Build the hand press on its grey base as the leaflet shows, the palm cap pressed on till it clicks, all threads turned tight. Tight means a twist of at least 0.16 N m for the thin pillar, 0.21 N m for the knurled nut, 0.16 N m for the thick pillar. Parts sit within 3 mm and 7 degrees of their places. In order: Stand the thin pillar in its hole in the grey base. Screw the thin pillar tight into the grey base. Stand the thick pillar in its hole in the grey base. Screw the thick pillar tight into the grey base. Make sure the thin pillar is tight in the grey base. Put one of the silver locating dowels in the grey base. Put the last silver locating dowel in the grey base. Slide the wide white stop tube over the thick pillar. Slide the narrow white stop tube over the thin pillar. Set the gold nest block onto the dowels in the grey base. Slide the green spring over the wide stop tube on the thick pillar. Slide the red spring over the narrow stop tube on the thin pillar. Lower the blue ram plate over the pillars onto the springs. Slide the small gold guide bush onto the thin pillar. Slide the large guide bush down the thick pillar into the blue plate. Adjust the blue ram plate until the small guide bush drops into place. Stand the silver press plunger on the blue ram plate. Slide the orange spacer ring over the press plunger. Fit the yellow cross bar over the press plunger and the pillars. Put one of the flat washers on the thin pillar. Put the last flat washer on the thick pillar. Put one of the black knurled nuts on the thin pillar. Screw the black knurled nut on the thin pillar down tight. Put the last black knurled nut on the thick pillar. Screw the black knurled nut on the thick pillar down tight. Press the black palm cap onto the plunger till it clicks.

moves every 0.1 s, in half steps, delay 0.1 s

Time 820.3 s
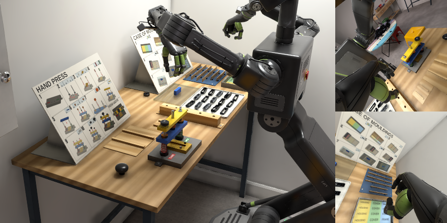C525 R579648767500600500430500571015t517526606i517568608m507544574r490540566l479539560e666632758 L505650652500600500425500566042t515481625i524424625m507425625r490460566l479461559e509595601

L477534558502428499500e493524532
L474536561502424499500e488536526
L475534559502424499500e483548515
L475534559502424499500e478560504
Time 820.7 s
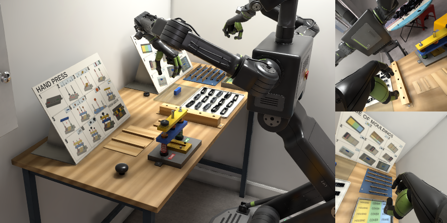C525 R579648768500600500430500571015t517526606i517568608m507544574r490540566l479539560e666632758 L500658665500600499402500518044t515482625i524424625m507424625r490460566l479461559e507602607

L476534560501422502500e476568496
L476534560501422502500e480562494
L476536560503422501500e485550492
L475534563503422501500e492532493
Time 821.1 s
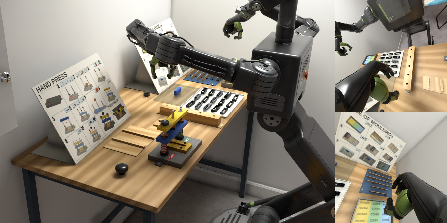C525 R579648768500600500430500571015t517526606i517568608m507544574r490540566l479539560e666632758 L495666679500600499408500462044t515482625i524424625m507424625r490460566l479461559e503615607

L475534563503422501500e496516495
L476534560503422501500e496506497
L476534560503422501500e500498500
L477534562503422501500e503492507
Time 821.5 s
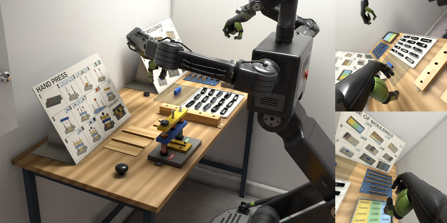C525 R579648768500600500430500571015t517526606i517568608m507544574r490540566l479539560e666632758 L489674693501600499443500418044t515482625i524424625m507424625r490460566l479461559e502617607

L475534563503422501500e507486519
L475532563501422502500e512484530
L477532562501422502500e515486541
L477534564502422504500e520492555
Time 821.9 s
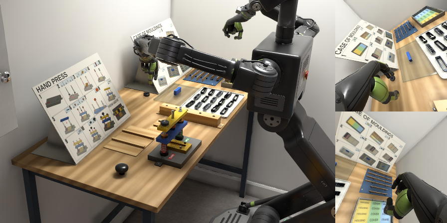C525 R579648768500600500430500571015t517526606i517568608m507544574r490540566l479539560e666632758 L484682706501600499497499400044t515483625i524424625m507424625r490460566l479461559e505615613

L475532563502422504500e527494567
R501498497 L477534560503422501500e533502579
L479538554504428503500e533520579
L487546537502456504500e523538553
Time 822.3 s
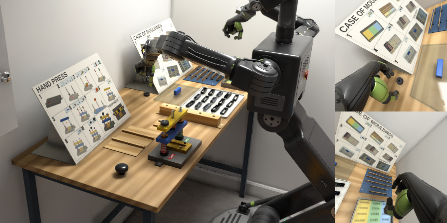C525 R579648768500600500430500571015t517526606i517568608m507544574r490540566l479539560e666632758 L479690720501600500550499414044t515483625i524424625m507424625r490460566l479461559e511616628

L494546516501484502500e508546525
L497534499e498536505
L498514496e498520501
Le500508500
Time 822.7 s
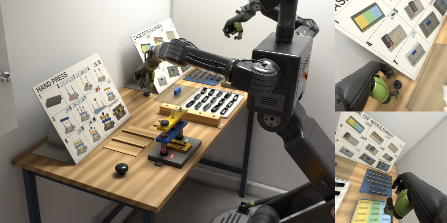C525 R579648768500600500430500571015t517526606i517568608m507544574r490540566l479539560e666632758 L478697722501600500556500417044t515483625i524424625m507424625r490460566l479461559e511624631

hold
hold
hold
hold
L503510496501498502500
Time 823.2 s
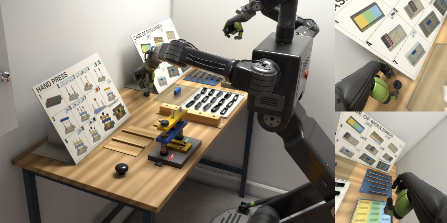C525 R579648768500600500430500571015t517526606i517568608m507544574r490540566l479539560e666632758 L479697722500600500556500417044t515483625i524424625m507424625r490460566l479461559e511624631

L505522496e499516503
L505528497498500501500e501526502
L501524497e501528502
L501514497
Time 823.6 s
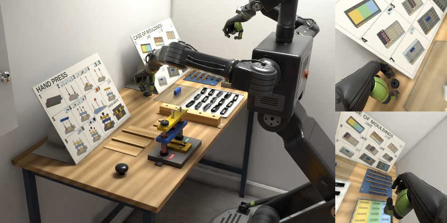C525 R579648768500600500430500571015t517526606i517568608m507544574r490540566l479539560e666632758 L479702722500600500557500418044t515483625i524424625m507424625r490460566l479461559e511628631

hold
hold
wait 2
Lt500494500i500505500m500505500
hold
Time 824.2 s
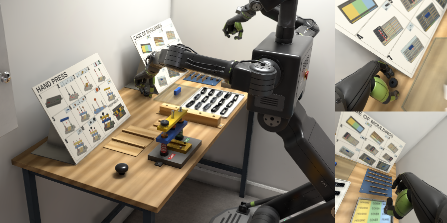C525 R579648768500600500430500571015t517526606i517568608m507544574r490540566l479539560e666632758 L479703722500600500557500418042t515482625i524425625m507425625r490460566l479461559e511629631

Lt500494500i500505500m500505500
Lt500495500i500505500m500505500
Lt500496500i500505500m500505500
Lt500496500i500505500m500505500
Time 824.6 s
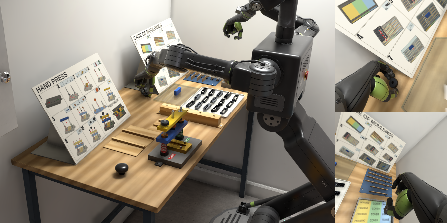C525 R579648768500600500430500571015t517526606i517568608m507544574r490540566l479539560e666632758 L479703722500600500557500418028t515474625i524432626m507432625r490460566l479461559e511629631

Lt500495500i500505500m500505500
L501498497t500499500i500506500m500501500
Lt500496499i500502499m500502499
Lt501489497i499504498m500505498r500500498l500500498
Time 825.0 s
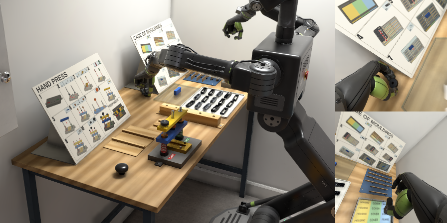C525 R579648768500600500430500571015t517526606i517568608m507544574r490540566l479539560e666632758 L479703722500600500557500418024t515474625i524435626m507434625r490460566l479461559e511629631

Lt502483495i499506498m499507497r500500497
Ll501500497
Li499508498m500507498r500500497
Lt501485496r500500497l501499497
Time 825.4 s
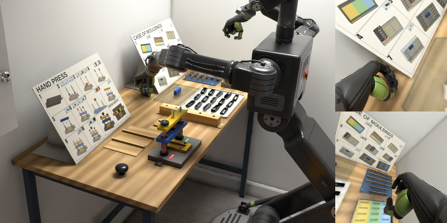C525 R579648768500600500430500571015t517526606i517568608m507544574r490540566l479539560e666632758 L479704722500600500557500418022t515471624i524434625m506434625r490460563l479461557e511629631

hold
Li498509498m499508497r500500497l500500498
Lt501484496r500499497l500500498
L501496497t501484495l500500498
L501488497i499509497m500508497r500499498l500499498
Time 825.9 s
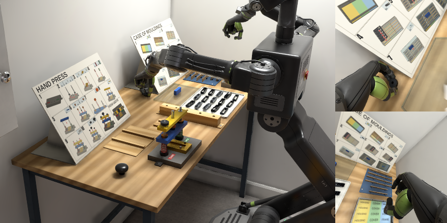C525 R579648768500600500430500571015t517526606i517568608m507544574r490540566l479539560e666632758 L479703722500600500557500418022t515472624i524435626m506435625r490460559l479460553e511629631

L501476497e497496495
L502462495e493494486
L505454487500498500500t502483495r500499499l500499499e491482480
L512448461500490500500e485450460
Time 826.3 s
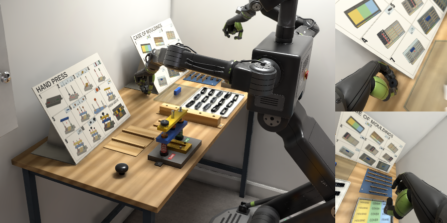C525 R579648768500600500430500571015t517526606i517568608m507544574r490540566l479539560e666632758 L479698721500600500557500418022t515472624i524435625m506435625r490459557l478459552e509626628

L521444432500480500500e481428442
L527446407500474500500r500499499e477434420
L531448399502472499500e479448410
L532450396502472499500e487450413
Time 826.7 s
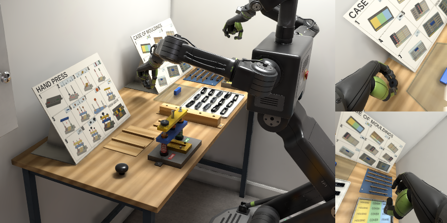C525 R579648768500600500430500571015t517526606i517568608m507544574r490540566l479539560e666632758 L483687706499600500568501427022t515472624i524435625m506435625r490458556l478458551e505613612

L534450395499472498500
L534450395497472499500
L534452395497472499500
L533450393499472498500e515458424
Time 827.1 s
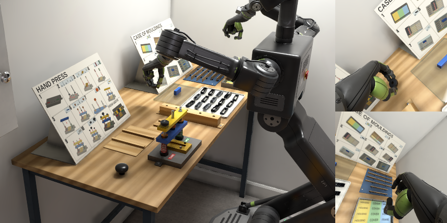C525 R579648768500600500430500571015t517526606i517568608m507544574r490540566l479539560e666632758 L490677685499600501582501443022t515472624i524435625m506435625r490458556l478458551e505603594

L531450394499472498500e520458422
L531452394499472498500e525462422
L534452395498472496500
L533450393496472497500
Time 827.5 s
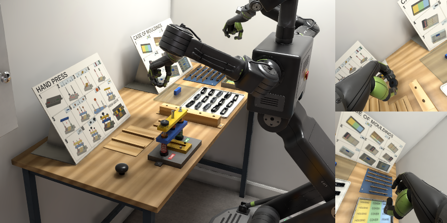C525 R579648768500600500430500571015t517526606i517568608m507544574r490540566l479539560e666632758 L497666663499600501592501461022t515472624i524435625m506435625r490458556l478458551e510595576

L533452398497472499500
L528460411499476498500
L520468431499482498500
L510482460497490499500
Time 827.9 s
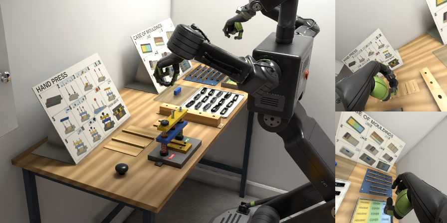C525 R579648767500600500430500571015t517526606i517568608m507544574r490540566l479539560e666632758 L503657643499600501598501479022t515472624i524435625m506435625r490458556l478458551e516593561

L503494488497496499500
hold
hold
hold
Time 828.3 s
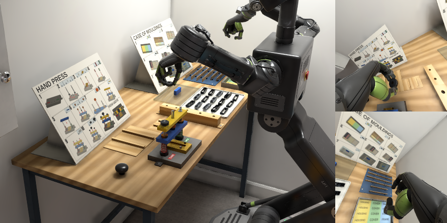C525 R579648768500600500430500571015t517526606i517568608m507544574r490540566l479539560e666632758 L504656640500600500598500482022t515472624i524435625m506435625r490458556l478458551e516593560

L500498496
B497503500
B488511500
B476521500
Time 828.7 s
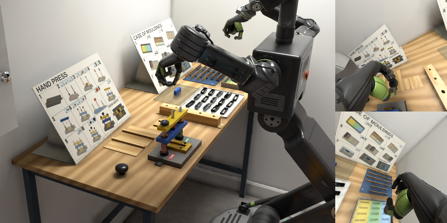C525 R579649767500600499430500571015t517526606i517568608m507544574r490540566l479539560e667632755 L504656639500600500598500482022t515472624i524435625m506435625r490458556l478458551e517593557

B465529500
B460533500
B461533500
B468528500
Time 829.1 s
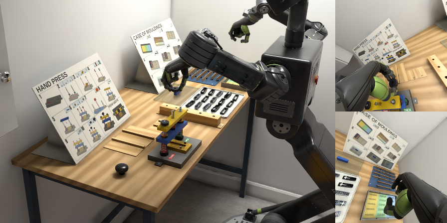C525 R588647748500600500430500571015t517526606i517568608m507544574r490540566l479539560e675632737 L513655620500600500598500482022t515472624i524435625m506435625r490458556l478458551e526593538

B479519500
hold
hold
hold
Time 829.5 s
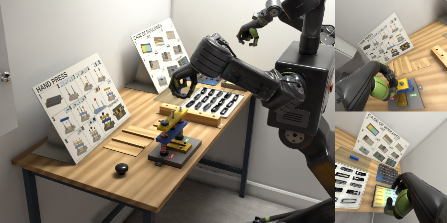C525 R591648738500600500430499571015t517526606i517568608m507544574r490540566l479539560e678632730 L516656611500600500598500482022t515472624i524435625m506435625r490458556l478458551e528593533

hold
hold
hold
hold
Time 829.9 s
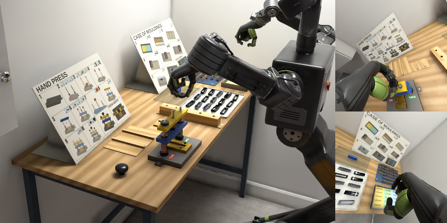C525 R591648740500600500430500571015t517526606i517568608m507544574r490540566l479539560e678632730 L516656612500600500598500482022t515472624i524435625m506435625r490458556l478458551e528593532

hold
hold
hold
L497508499
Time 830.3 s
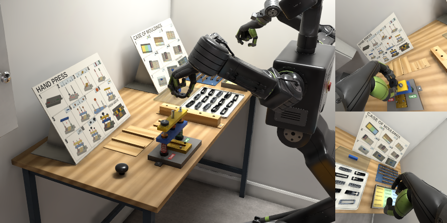C525 R591648740500600500430500571015t517526606i517568608m507544574r490540566l479539560e678632730 L516656612500600500598500482022t515472624i524435625m506435625r490458556l478458551e528593532

L496520497
L496528497
L496528497
L499520498
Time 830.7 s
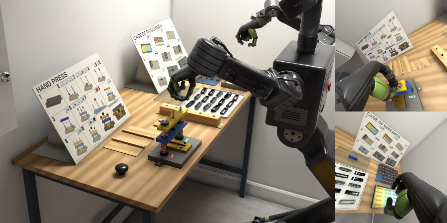C525 R591648740500600500430500571015t517526606i517568608m507544574r490540566l479539560e678632730 L515660612500600500598500482022t515472624i524435625m506435625r490458556l478458551e527595533

L499512498
L501506497
hold
hold
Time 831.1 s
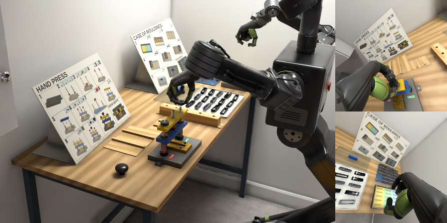C525 R591648740500600500430500571015t517526606i517568608m507544574r490540566l479539560e678632730 L515663612500600500598500482022t515472624i524435625m506435625r490458556l478458551e526596533

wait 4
L499500498i498510497
L496500497498500501500
L496502497
L497506499
L499510498
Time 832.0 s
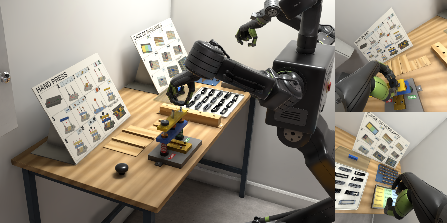C525 R591648740500600500430500571015t517526606i517568608m507544574r490540566l479539560e678632730 L515663612499600499598500482022t515472624i524435625m506435625r490458556l478458551e526596534

L501510497
L501510497
L499510498
L499512498
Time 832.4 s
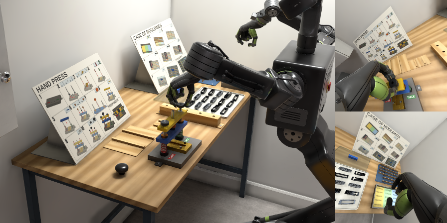C525 R591648740500600500430500571015t517526606i517568608m507544574r490540566l479539560e678632730 L515666612499600499598500481022t515472624i524435625m506435625r490458556l478458551e525597534

L499510498
L499506498
L499498498
hold
